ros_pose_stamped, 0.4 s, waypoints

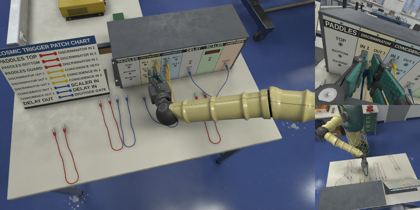R 979 -415 207, 84 -43 -34, -46 -89 0, 11. Camera 594 -68 989, 31 -31 -90, -67 -74 2
pose: {position: {x: 0.9789, y: -0.4147, z: 0.2074}, orientation: {x: 0.794, y: -0.195, z: 0.559, w: 0.136}}
gripper: {position: 0.0105}

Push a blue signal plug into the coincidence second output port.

pose: {position: {x: 0.9332, y: -0.4908, z: 0.2184}, orientation: {x: 0.796, y: -0.188, z: 0.560, w: 0.132}}
gripper: {position: 0.0000}
